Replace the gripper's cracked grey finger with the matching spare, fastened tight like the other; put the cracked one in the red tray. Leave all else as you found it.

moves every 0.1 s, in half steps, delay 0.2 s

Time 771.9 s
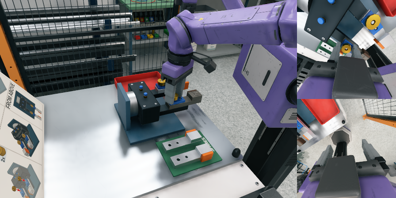C538 R540570460500600500496500600094e588534526 L526599381500600500564500577038e585522326

L500500500500640500500
L500500500500640500500e471552465
L500500500500642500500
L500500500500642500500
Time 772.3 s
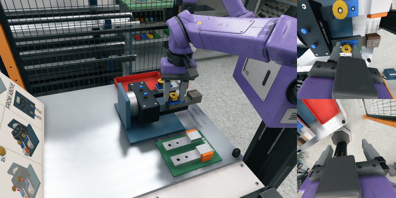C538 R540570460500600500496500600094e588534526 L526599381500600500600500495038e579531318

L500500500500642500500e474554475
L500500500500642500500
L500500500500640500500
L500500500500640500500
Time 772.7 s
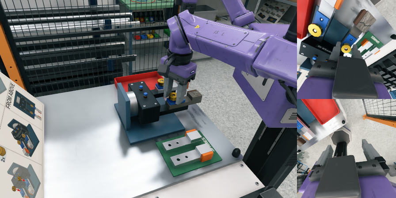C538 R540570460500600500496500600094e588534526 L526599381500600500564499424038e575539314

L500500500500640500500e479550486
L500502500502642499500
L500502500502642499500
L500502500500642500500e482550491
